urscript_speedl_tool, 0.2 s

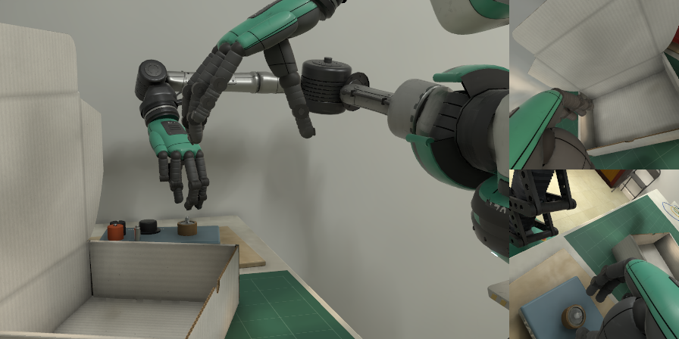R -117 200 989, -1 100 1, 53 1 -85, 40, tips 15 19 124, 24 75 125, 6 74 125, -10 41 64, -21 39 58. L -3 52 619, 1 100 0, 99 -1 16, 96, tips 15 12 123, 21 -106 124, 4 -106 125, -13 -107 122, -28 -104 102. Base. Camera 296, 0 15 99, 100 1 0

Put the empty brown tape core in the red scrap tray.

speedl(in_tool([0.000, 0.000, 0.000, 0.00, 0.00, 0.00]), a=5) # right
rq_move(148) # right
set_thumb([0.000, 0.000, 0.000]) # right
set_index([0.000, 0.000, 0.000]) # right
set_middle([0.000, 0.000, 0.000]) # right
set_ring([0.000, 0.000, 0.005]) # right
set_little([0.000, 0.000, 0.000]) # right
speedl(in_tool([0.000, 0.000, 0.000, 0.00, 0.00, 0.00]), a=5) # left
rq_move(0) # left
set_thumb([0.000, 0.000, 0.000]) # left
set_index([0.000, 0.000, 0.000]) # left
set_middle([0.000, 0.000, 0.000]) # left
set_ring([0.000, 0.000, 0.000]) # left
set_little([0.000, 0.000, 0.000]) # left
set_base([0.000, 0.000, 0.00])
